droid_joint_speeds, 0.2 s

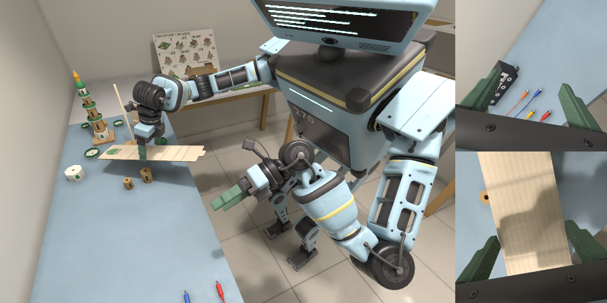R joints 99 31 -52 83 -125 106 82, 633 -250 125, 19 -7 -98, -69 -72 -8, 89. L joints 72 27 -44 132 7 -91 -19, 556 124 189, 89 -13 -45, -46 -35 -81, 79. Torso joints 340. Base. Camera 705 402 626, -39 -65 -65, -86 51 0

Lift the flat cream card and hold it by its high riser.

[0.23, -0.13, -0.24, -0.15, 0.26, 0.07, 0.82, 0.22, 0.15, -0.06, -0.49, -0.06, -0.64, -0.03, -0.23, 0.28, 0.001, 0.000, 0.000, 0.00]
